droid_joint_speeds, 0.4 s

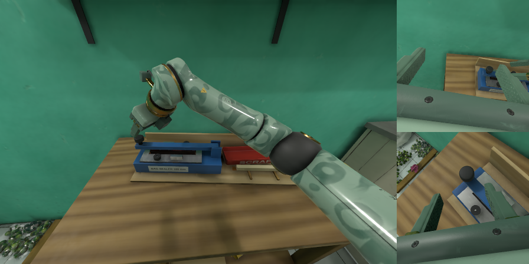R joints 96 -4 -62 81 -143 92 -7, 546 178 211, 33 58 -74, 85 -52 -2, 65. L joints 26 80 53 134 -131 112 -2, 396 400 389, 92 -3 -38, -4 -100 -2, 110. Torso joints 242. Base. Head 1 34. Camera 197 2 435, 83 2 -56, 2 -100 0

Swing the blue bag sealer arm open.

[0.17, -0.16, -0.15, -0.36, 0.12, -0.10, 0.05, 0.41, 0.00, 0.00, 0.00, 0.00, 0.00, 0.00, 0.00, 0.00, -0.001, 0.000, 0.000, 0.000, 0.00, 0.00]
